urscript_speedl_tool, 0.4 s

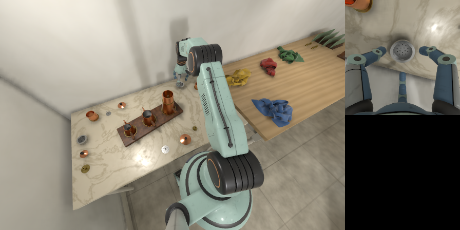R 60 640 704, 0 100 -1, -96 0 -27, 81, tips 0 -48 147, 42 25 147, -42 24 147. Base. Camera 701, 0 86 51, 100 0 0

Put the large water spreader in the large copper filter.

speedl(in_tool([0.002, -0.002, 0.084, 0.00, 0.00, 0.00]), a=5)
rq_move(109)
set_thumb([0.000, 0.000, 0.000])
set_index([0.000, 0.000, 0.000])
set_middle([0.000, 0.000, 0.000])
set_base([0.000, 0.000, 0.000])
